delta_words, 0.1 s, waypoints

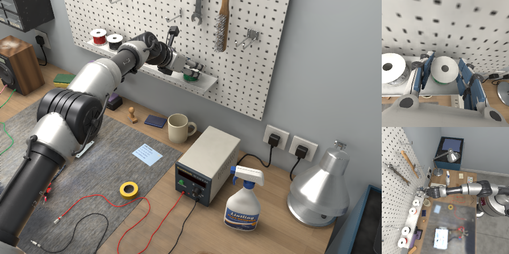R 19 650 972, 53 62 58, 74 0 -67, 57. Camera 998, 2 69 72, 100 -3 0

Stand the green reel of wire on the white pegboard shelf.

R down 2 tipaway 0 open 29
